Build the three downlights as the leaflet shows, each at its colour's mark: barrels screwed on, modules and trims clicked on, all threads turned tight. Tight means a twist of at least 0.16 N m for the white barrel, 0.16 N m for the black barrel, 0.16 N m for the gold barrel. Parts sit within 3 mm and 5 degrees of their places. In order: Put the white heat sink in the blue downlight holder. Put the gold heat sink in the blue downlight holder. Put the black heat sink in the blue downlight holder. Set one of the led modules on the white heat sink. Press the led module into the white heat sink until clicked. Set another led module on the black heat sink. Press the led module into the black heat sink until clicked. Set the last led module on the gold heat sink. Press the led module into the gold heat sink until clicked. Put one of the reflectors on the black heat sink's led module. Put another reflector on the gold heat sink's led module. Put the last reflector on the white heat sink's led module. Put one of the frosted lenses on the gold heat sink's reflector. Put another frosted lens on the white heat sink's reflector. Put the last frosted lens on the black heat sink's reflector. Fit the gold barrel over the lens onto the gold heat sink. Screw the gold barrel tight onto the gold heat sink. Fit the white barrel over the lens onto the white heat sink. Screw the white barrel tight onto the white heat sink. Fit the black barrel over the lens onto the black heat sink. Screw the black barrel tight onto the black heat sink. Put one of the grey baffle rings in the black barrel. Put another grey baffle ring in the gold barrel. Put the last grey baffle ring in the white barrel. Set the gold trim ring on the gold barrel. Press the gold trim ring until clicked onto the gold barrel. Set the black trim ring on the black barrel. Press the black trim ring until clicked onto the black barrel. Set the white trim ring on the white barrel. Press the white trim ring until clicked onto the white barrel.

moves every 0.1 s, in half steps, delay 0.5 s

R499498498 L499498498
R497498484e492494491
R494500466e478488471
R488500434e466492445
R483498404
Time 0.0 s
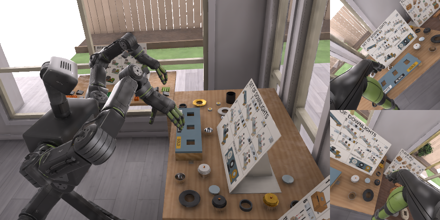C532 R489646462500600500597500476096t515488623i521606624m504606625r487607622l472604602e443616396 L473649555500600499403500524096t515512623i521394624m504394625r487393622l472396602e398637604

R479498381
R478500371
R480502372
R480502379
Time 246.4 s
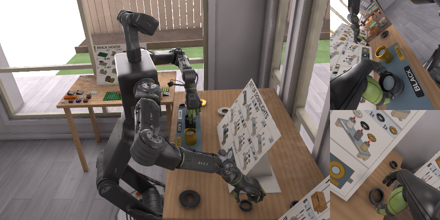C532 R562722433500600500600500503058t515510624i524583625m506583625r490540566l479539560e475635413 L516705554500600500492500600050t515486625i524420625m506423625r490459557l478458551e504655653

Rt500504500i500495500m500495500
Rt500504500i500495500m500495500
Rt500502500i500499500m500499500
Rt500508499i500498499m500498499r500500498l500500499
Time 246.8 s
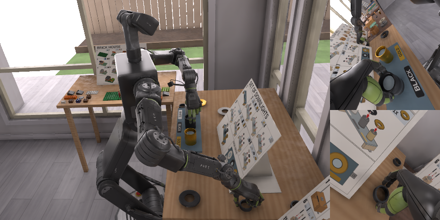C532 R561729433500600500600500503049t515515625i524579625m506578625r490540566l479539560e479636414 L516705554500600500492500600050t515486625i524420625m506423625r490457556l478458550e504655653

R498498501t501513498i499496499m500496499r500500497l500500497
R498490501t501514498i499494499l501500497 Lt498490499i500506500m500505499
R497476503t501514498i499492499m500493498r500500497 Lt500501500i500501500m500501500
R497454503500498500500r500500497l501501498 Lt500502500i500498500m500498500
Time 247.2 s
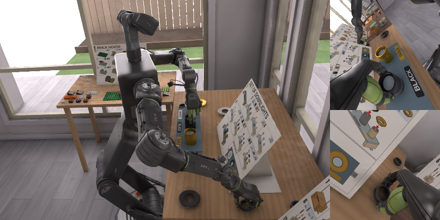C532 R561730433500600500600500503045t515515625i524575626m506575625r490540566l479539560e479636414 L516705554500600500492500600050t515486625i524420625m506423625r490457556l478458550e504655653

R497430503500492500500l501500498 Lt500504500i500496500m500496500
R497404505500484500500r500500497l500500498 L497490503t500505500i500495500m500493500r500501502l500501501
R495384510500474500500l500500498e450488501 L497474503t500503500i500495500m500493500r500503503l501502505
R496374517500468500500 L499462508t500499500i500501500m500498500r500502506
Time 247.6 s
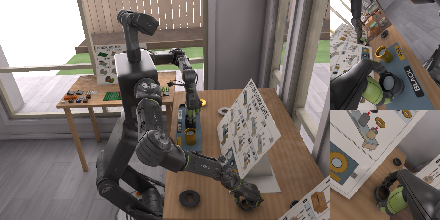C532 R561728433500600500600500503043t515518624i524576625m506575625r490540563l479539557e478635414 L516705554500600500492500600051t516487625i524420625m506422625r490457556l478458550e504655653

R495374525503464500500r500501497l500501498 L501458520498496501500r500500504l500501503
R492392533501464502500 L505462546498490501500r500500503l500501504
R490416546500468500500 L508472580500480500500r500500502l500501504
R487444559500470500500r500501499l500501498 L511482604500470500500r500500502
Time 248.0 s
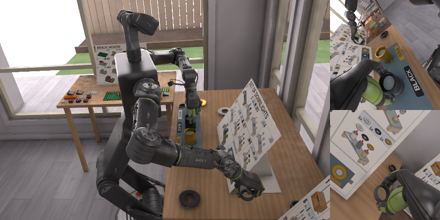C532 R561709434500600500599500514042t515517624i524575625m506575625r490540560l479540554e469632413 L516702554500600501492499600062t516492625i524414625m506416625r490458558l478459552e505654653

R483472573501470502500 L513492619500462500500r500500502
R479494592501466502500e521512497 L511498617500458500500r500500502
R476504613500456500500r499501499 L512500606500458500500r500500502
R472508624500450500500 L506504593500462500500
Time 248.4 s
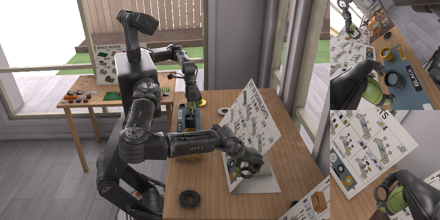C532 R560686440501600500592500538042t515517624i524575625m506575625r490541557l478541552e465631414 L517695564500600500485500599059t516490625i524417625m506416625r490459562l479461558e497649662

R471508628500448500500 L494506582500464500500
R469508630500448500500 L480510584502462499500
R466508629501448502500 L470518597502456499500
R462508628503448500500 L467528603500454500500
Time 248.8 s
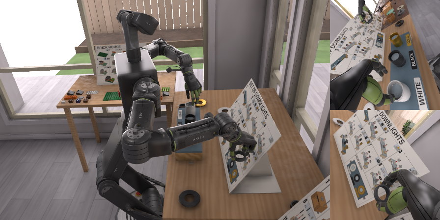C532 R555684460500600500579500562042t515517624i524575625m506575625r490542556l478542551e469633413 L520694588500600500456500590058t516490625i524417625m506416625r490459565l478461559e473645675

R458508626502448499500 L467536597500456500500
R457508624500450500500 L473544584500460500500
R454508624501452502500e617514550 L479554571500466500500
R449510621501454502500e615508559 L485564556501472502500
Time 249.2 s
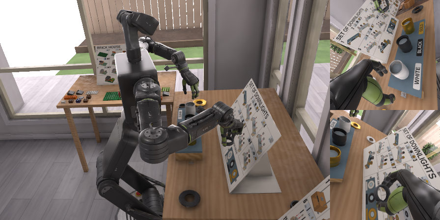C532 R549686487500600499549501587042t515517624i524575625m506575625r489542556l478542551e485634414 L517697607500600500432500573058t516490625i524417625m506416625r490459565l479461559e449640679

R446508618502458499500 L490572540503476500500
R441508615502462499500 L493568525502482499500
R432508614500464500500 L495554512502490499500
R431510604500468500500 L497534505
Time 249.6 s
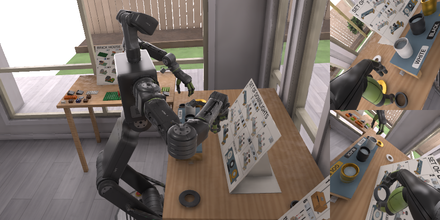C532 R539688514500600500514500599042t515517624i524575625m506575625r489542556l478542551e508637422 L511706625500600499413501550058t516490625i524417625m506416625r490459565l479461559e431633677

R435512587502476499500 L499514498500498500500
R449516563503484500500e544516578
R466522534e523510549 L497496497
R485518513e508510522
